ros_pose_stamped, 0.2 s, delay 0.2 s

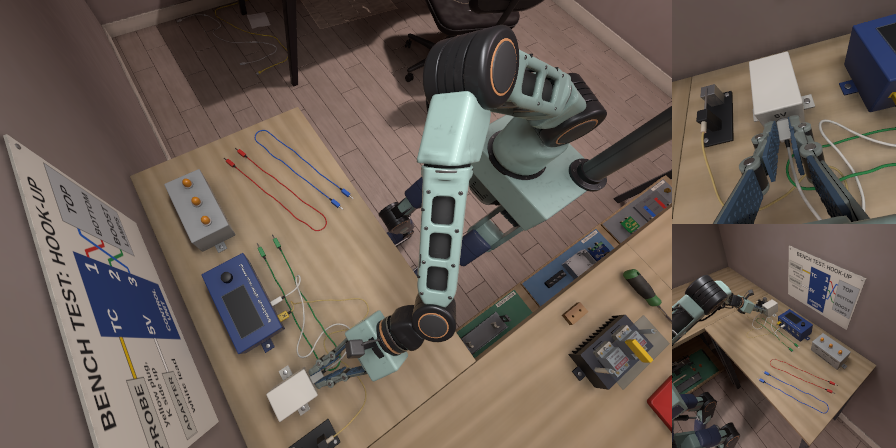R 694 161 61, 72 -2 -70, -2 -100 2, 15. Camera 682 101 744, -26 -28 -93, -84 54 7
pose: {position: {x: 0.6940, y: 0.1608, z: 0.0613}, orientation: {x: 0.921, y: -0.004, z: 0.389, w: 0.011}}
gripper: {position: 0.0148}

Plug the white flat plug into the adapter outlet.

pose: {position: {x: 0.6928, y: 0.1599, z: 0.0613}, orientation: {x: 0.921, y: -0.008, z: 0.389, w: 0.013}}
gripper: {position: 0.0290}
